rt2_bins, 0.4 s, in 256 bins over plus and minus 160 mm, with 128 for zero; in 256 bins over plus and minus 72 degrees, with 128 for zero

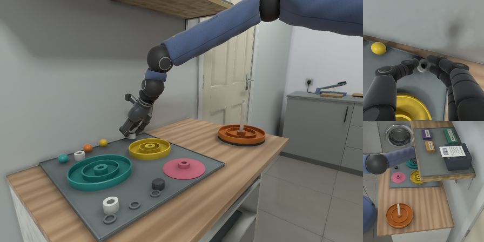R 956 69 888, 63 10 -77, 35 -92 16, 21, tips 0 -23 176, 15 16 176, -15 25 178. Base. Camera 149 389 1167, 78 -57 -27, -59 -81 0

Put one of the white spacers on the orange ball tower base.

0 111 102 169 128 128 126 245 128 128 128 128 128 128 128 128 128 128 128 128
